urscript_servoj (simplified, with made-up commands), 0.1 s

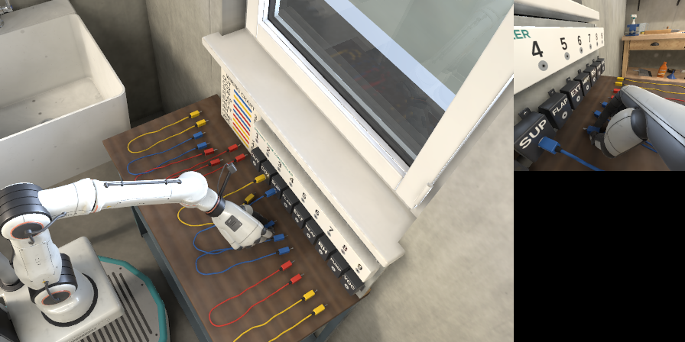R joints 7 2 118 -74 41 129, 662 -181 20, 61 2 -79, 3 -100 0, 0, tips 23 51 175, 23 82 176, 9 63 90, -14 60 80, -31 60 72. Torso joints 179. Base. Camera 226 -631 1248, 35 43 -83, 83 -56 7
servoj([0.1250, 0.0284, 2.0573, -1.2926, 0.7203, 2.2562])
rq_move(255)
set_thumb([0.023, 0.051, 0.175])
set_index([0.023, 0.082, 0.176])
set_middle([0.009, 0.063, 0.090])
set_ring([-0.014, 0.060, 0.080])
set_little([-0.031, 0.060, 0.072])
set_torso([0.179])
set_base([0.000, 0.000, 0.0000])

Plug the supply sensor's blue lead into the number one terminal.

servoj([0.1205, -0.0275, 2.0088, -1.1984, 0.7915, 2.1001])
set_thumb([0.023, 0.066, 0.170])
set_index([0.025, 0.068, 0.171])
set_ring([-0.014, 0.061, 0.080])
set_little([-0.030, 0.059, 0.072])
